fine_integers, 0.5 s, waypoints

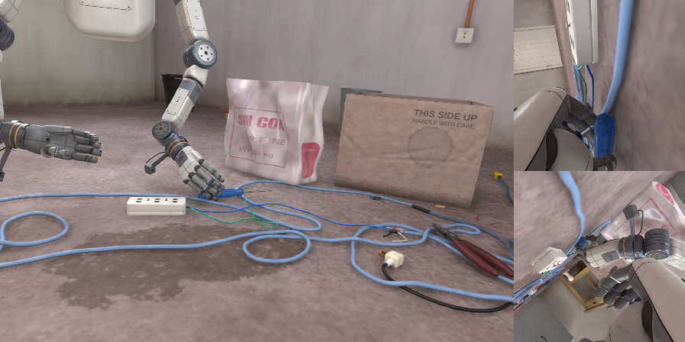R 391 -26 122, 74 67 3, -64 72 -28, 50, tips 15 14 124, 21 79 125, 4 79 125, -12 80 122, -27 82 109. L 354 282 17, 16 78 -60, -98 19 -1, 19, tips 15 -29 125, 20 -66 127, 4 -61 126, -13 -58 122, -28 -62 109. Camera 1246 157 329, -93 25 -26, 24 97 7
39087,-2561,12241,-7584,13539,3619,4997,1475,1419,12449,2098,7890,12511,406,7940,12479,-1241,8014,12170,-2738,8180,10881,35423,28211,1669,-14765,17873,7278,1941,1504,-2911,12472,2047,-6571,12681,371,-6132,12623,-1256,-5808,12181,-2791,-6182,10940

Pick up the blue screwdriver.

39079,-2563,12218,-7585,13545,3620,4988,1477,1402,12471,2095,7910,12513,408,7959,12484,-1244,7995,12167,-2737,8184,10879,35130,28319,1409,-14800,17941,7378,216,1594,-4200,12089,2088,-5222,12351,373,-5852,12424,-1261,-5322,12188,-2791,-5582,10940
